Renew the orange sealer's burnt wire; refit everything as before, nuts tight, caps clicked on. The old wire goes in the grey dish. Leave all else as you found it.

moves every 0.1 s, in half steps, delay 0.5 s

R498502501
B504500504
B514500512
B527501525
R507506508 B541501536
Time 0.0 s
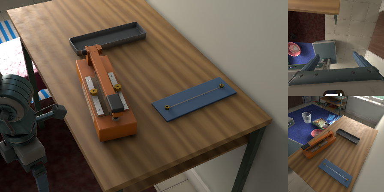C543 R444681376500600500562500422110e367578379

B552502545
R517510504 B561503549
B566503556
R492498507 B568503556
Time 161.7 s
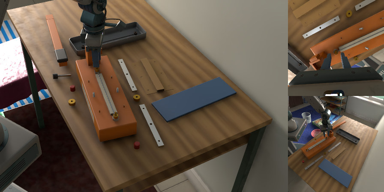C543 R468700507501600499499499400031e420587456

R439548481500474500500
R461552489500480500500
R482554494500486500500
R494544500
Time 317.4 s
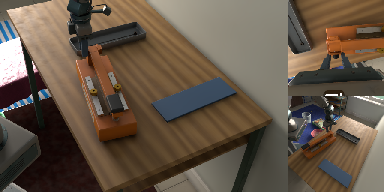C543 R456696519500600499532500405034e408588467

R492486499
R500496503
hold
hold
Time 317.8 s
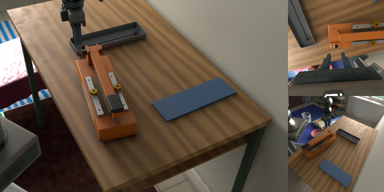C543 R451685518501600500532500405034e402584459

R508506503500500500500
hold
hold
hold
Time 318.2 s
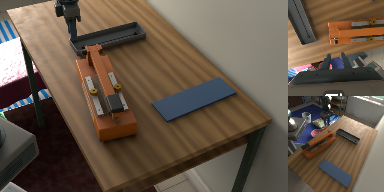C543 R448682517501600500532500405034e402583458

hold
R494500502
hold
hold
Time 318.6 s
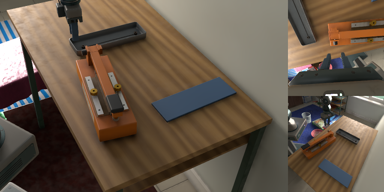C543 R450683517501600500532500405034e403583458

hold
hold
hold
R491502502
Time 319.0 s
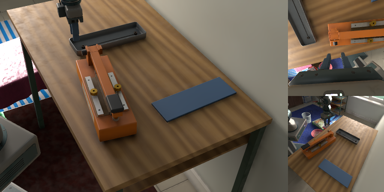C543 R450683517501600500532500405034e402583457

R491502502
hold
hold
hold
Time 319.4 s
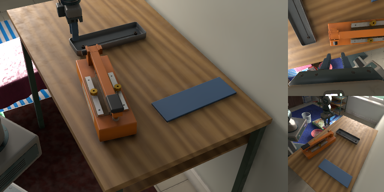C543 R449683517501600500532500405034e401583457

hold
hold
hold
hold
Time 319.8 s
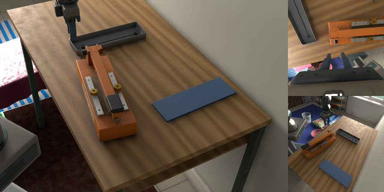C543 R448682517501600500532500405034e401583456

hold
hold
R500502503
hold
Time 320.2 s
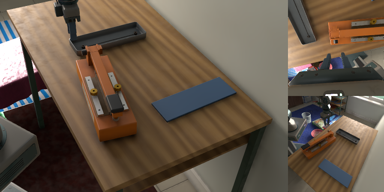C543 R448682517501600500532500405034e401583457

hold
hold
hold
hold
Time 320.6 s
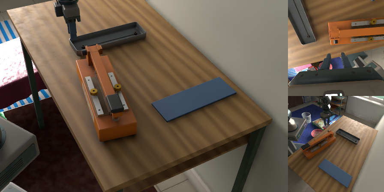C543 R448682517501600500532500405034e402583457

hold
hold
hold
hold
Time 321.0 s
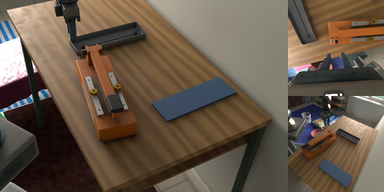C543 R448682517501600500532500405034e402583457

hold
hold
hold
hold
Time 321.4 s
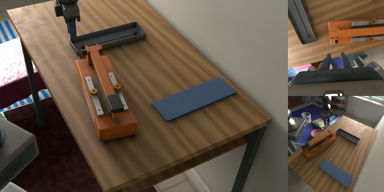C543 R448682517501600500532500405034e402583457

done
